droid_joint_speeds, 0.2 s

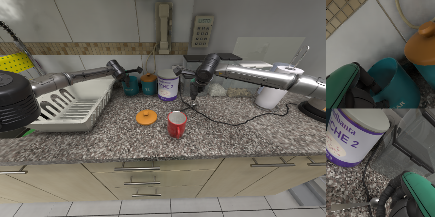R joints 105 43 -95 95 -119 73 -113, 610 -165 993, 0 -1 -100, 99 -17 0, 0, tips 17 39 106, 19 51 107, 6 45 62, -10 43 55, -22 42 50. L joints 104 23 -110 52 59 -42 62, 788 205 982, 30 5 -95, -94 -18 -30, 0, tips 16 -39 124, 17 -52 125, 6 -45 63, -10 -43 56, -22 -42 51. Torso joints 244. Camera 145 -2 1307, 77 -2 -63, -3 -100 0

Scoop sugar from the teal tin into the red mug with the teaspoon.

[-0.05, 0.04, 0.00, -0.03, 0.03, -0.18, -0.24, 1.00, -0.002, -0.025, 0.007, -0.005, 0.031, 0.008, 0.000, -0.003, 0.007, 0.001, -0.006, 0.014, 0.003, -0.007, 0.008, 0.00, 0.00, 0.00, -0.01, 0.00, 0.00, 0.00, 1.00, 0.000, 0.000, 0.000, 0.000, 0.000, 0.000, 0.000, 0.000, 0.000, 0.000, 0.000, 0.000, 0.000, 0.000, 0.000, 0.000]
